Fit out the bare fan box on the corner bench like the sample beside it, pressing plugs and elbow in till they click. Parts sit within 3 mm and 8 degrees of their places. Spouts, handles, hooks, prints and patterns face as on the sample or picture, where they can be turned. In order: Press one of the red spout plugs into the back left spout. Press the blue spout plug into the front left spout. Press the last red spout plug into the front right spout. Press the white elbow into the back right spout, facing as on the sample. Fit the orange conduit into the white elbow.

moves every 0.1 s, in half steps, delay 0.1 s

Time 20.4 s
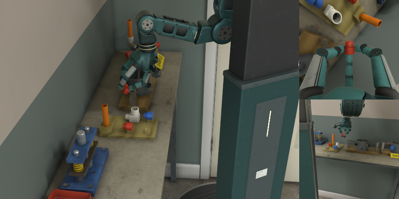C531 R466668566439579490424438481016t500479652i520512652m495503645e552623578

R477500532548450493500t501528484i467477475m513494491
R477500532548450487500t501528484i467477474m512494491
R477498532545450479500t501528484i467477474
R477500530543452474500t501527484i468477475m512494492
R479502526540452469500t501527484i468477475m512494492
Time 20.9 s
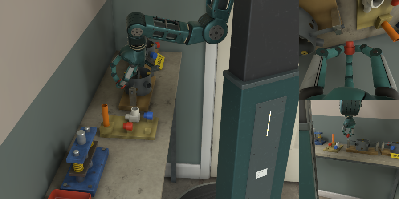C531 R460668575452588499441467426016t500479652i520512652m495503645e540621575

R480502524538452464500t501527484i468477475m512494492
R480504524533454459500t501527485i468476475m512494492
R480508524529456455500t501527485i468476475m512495492
R480514522525456454500t501527485i468476475m512495493
R483520521523456453500t501527485i468476475m511495493
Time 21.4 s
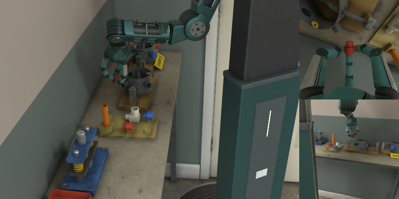C531 R456670582484598514477510403016t500479652i520512652m495503645e523614571

R489536517516464459500t501527485i468476475m511495493
R496548511511472468500t501527485i468476475m511495493
R503546508506482479500t501527485i468476475m511495493
R507534505503490488500t501527485i468476475m511495493
R509520506502496494500t501525486i471477477m508497495
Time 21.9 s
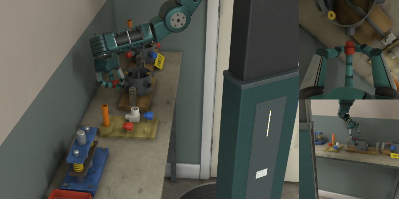C531 R454680586510596524509524403016t500479652i520512652m495503645e511606568

R507510505t501520491i477480484m502501500
R506506502500500500500t501520490i476480483m502501500
Rt501521490i475479482m502501500
R500500500t501521489i475479482m503500499
Rt501521489i475479482m503500499
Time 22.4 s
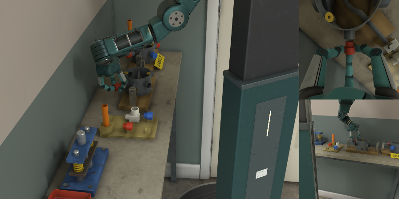C531 R456682587511596525511524404017t500479652i520512652m495503646e511606568

Rt501521489i475479482m503500499
R501498503497500503500t501521489i475479482m503500499
R505498504496500505500t501521489i475479482m503500499
R510498506t501521489i475479481m503500499
R510498508499500502500t501521489i475479481m502501499
R510500508t501521489i475479481m502501499
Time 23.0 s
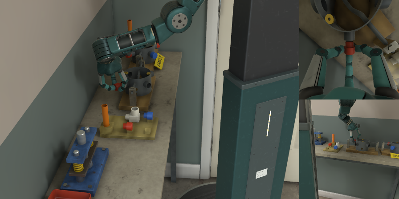C531 R457682588509597523510522403017t500479652i520512652m495503646e515609570

R512500509t501521489i475479481m502501499
R515500510t501522488i473478480m504500498
R517500511t501524487i472477478m506499497
R518500514t501524487i471477478m506498498
R520498514t501524487i473478480m506498497
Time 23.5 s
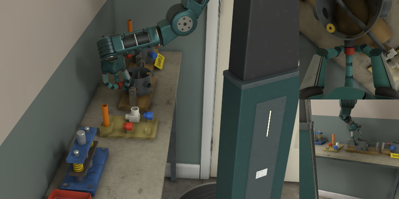C531 R460682590508597523510522403017t500479652i520511652m494503645e520612571

R525500519t501525486i471477477m509497495
R527500519t501527485i469476475m512495493
R518500514i467481477m517490487
R509500506
R500498500
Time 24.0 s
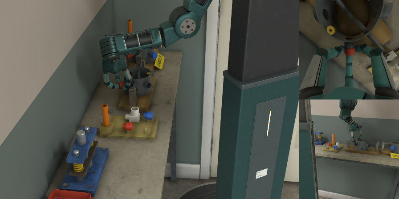C531 R460682590507597523510522403016t500480652i520512652m495503645e520613571

R495498496
R495498496
hold
hold
R498498499t500514494i482489491m508496495
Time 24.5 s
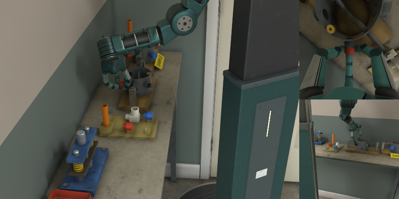C531 R459682590509597523510522403016t500479652i520512652m496502645e518611571

R500498500t500501500i499500500m500500501
Rt500499500i501500500m499500500
R501494498t500499500i501501500m499501500
R503464493497498503500t500499499i501500499m498501499
R507432483494496509500t500498499i501501499m498501500
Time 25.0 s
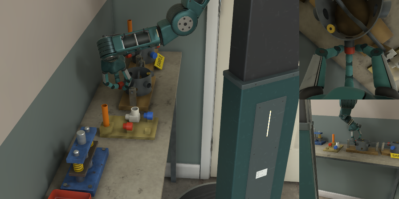C531 R459681589508597523510522403021t500476653i522513653m494503646e520613571

R521426468489492517500t500495500i504502500m488507504
R537440455484490524500t500495500i503502500m485509505
R554464446481488525500t500496500m485509505
R566484438480486524500t500498500m490506503
R573496430480484524500m494503502
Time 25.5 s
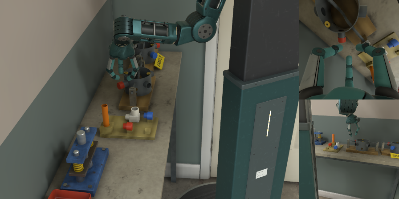C531 R468666578488599510515512402038t500471652i525515652m479512650e543621573

R577500425480484522500
R578502423483484517500m498501501
R575506426484484513500
R561518438487486510500
R548530450489488506500
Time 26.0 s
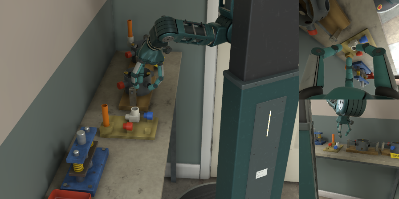C531 R488666557471595491529500404041t500471652i525515652m475514652e565624581

R532542463492492503500
R521552474495494502500
R510560485
R505558493498498499500
R501534498
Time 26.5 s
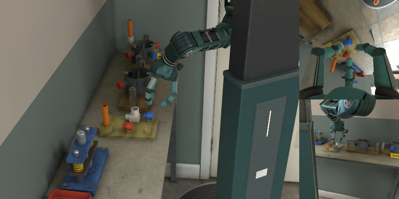C531 R494679550468594485534497406042t500471652i525515652m475514652e568623585

R500512500
hold
hold
R496514499499500502500
R493528495
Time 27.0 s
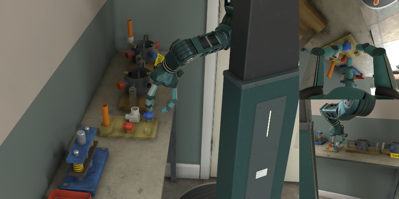C531 R494683549469594485535496406042t500471652i525515652m475514652e568623585

R493532495
R493528497
R494522500
R496516499
hold
